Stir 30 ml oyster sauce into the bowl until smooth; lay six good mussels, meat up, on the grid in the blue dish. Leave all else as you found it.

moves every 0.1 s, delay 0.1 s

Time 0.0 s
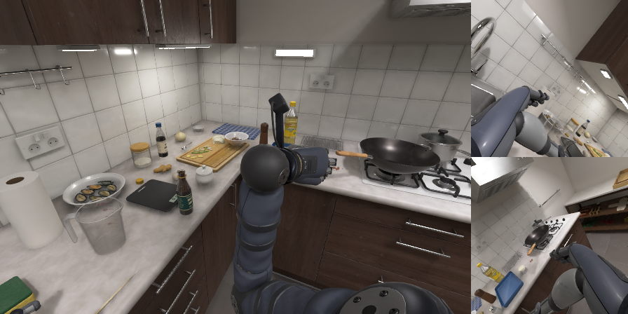C527 R538559369502539592600505496096t515488623i521606624m504606625r487607622l472604602e509620322 L404591306520507598593529479096t515512623i521394624m504394625r487393622l472396602e434640190 E455527

hold
R500497500 L500497500
R500490500e500490500 L500490500e500491500
R500482500e500482499 L500482500e500481500
R500476499e500476500 L500475499e500477500
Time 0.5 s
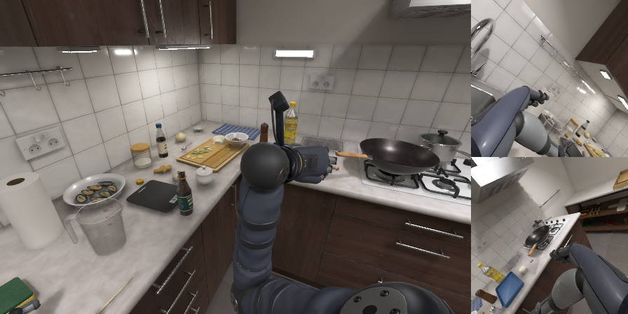C527 R538558369502539592600505496096t515488623i521606624m504606625r487607622l472604602e509621323 L404591306520507598593529479096t515512623i521394624m504394625r487393622l472396602e434642190 E455527

R501474499e498474503 L501474499e498478502
R500475500e498475504 L500475500e498478502
R500479500e500479500 L500479500e500479500
R500485500e503486494 L500485500e503480497
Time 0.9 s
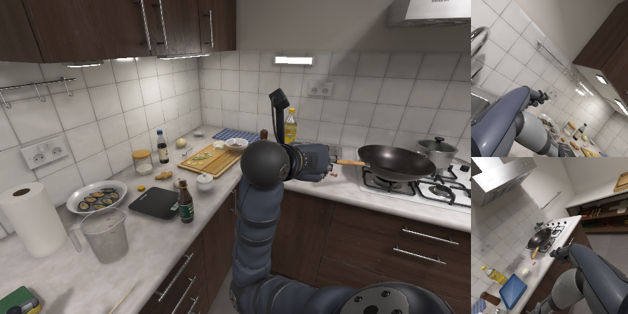C527 R538557369502539592600505496096t515488623i521606624m504606625r487607622l472604602e508619324 L404589306520507598593529479096t515512623i521394624m504394625r487393622l472396602e433641190 E455527

Re503494494 Le503488497
hold
hold
hold
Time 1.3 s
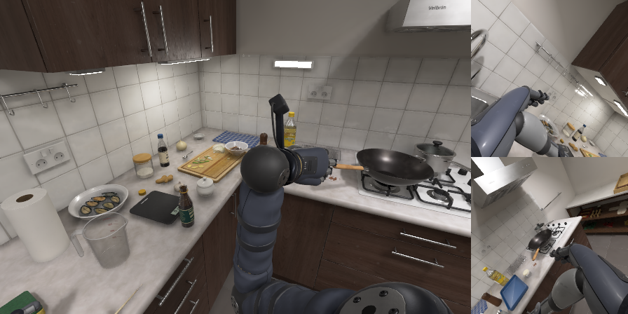C527 R538559369502539592600505496096t515488623i521606624m504606625r487607622l472604602e509620322 L404591306520507598593529479096t515512623i521394624m504394625r487393622l472396602e434640190 E455527

hold
hold
R501499500501501500500
R503498500502502500500
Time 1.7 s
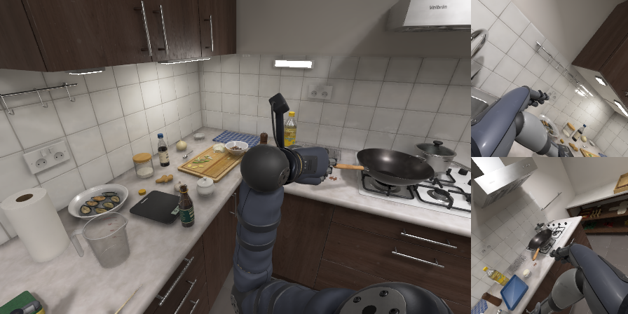C527 R538559369502538592600505496096t515488623i521606624m504606625r487607622l472604602e509620322 L404591306520507598593529479096t515512623i521394624m504394625r487393622l472396602e434640190 E455527

R506497501503504500500
R509495501505506499500e512503502
R512494501507508499500e517505502
R515492500509510498500e520505502 L500500500
